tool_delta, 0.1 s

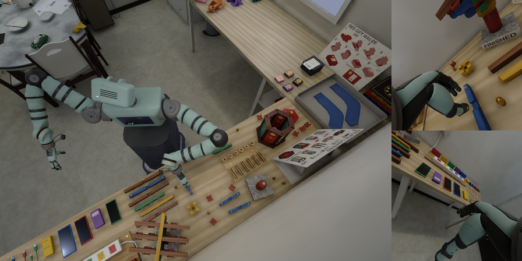R -850 1097 362, 0 100 0, 1 0 -100, 81, tips 13 -10 103, 18 89 104, 3 90 105. L -124 1177 242, 1 100 0, -66 1 75, 28, tips 13 -19 104, 18 -60 105, 3 -59 105. Base. Camera 2052, -4 90 44, 100 4 0

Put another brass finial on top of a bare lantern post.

R500500500500500500500 L536519518499501516499t500500500i500500500m500500499 B500500500
